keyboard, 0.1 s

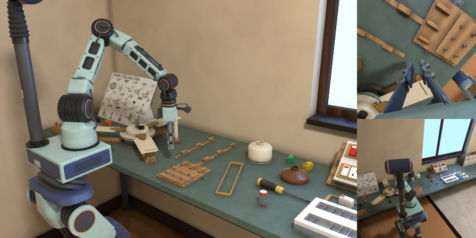R -51 595 1450, 0 100 6, 6 6 -100, 19. Base. Camera 689, -1 31 95, 100 3 0

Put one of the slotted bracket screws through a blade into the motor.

> d3 f5 s24 e4
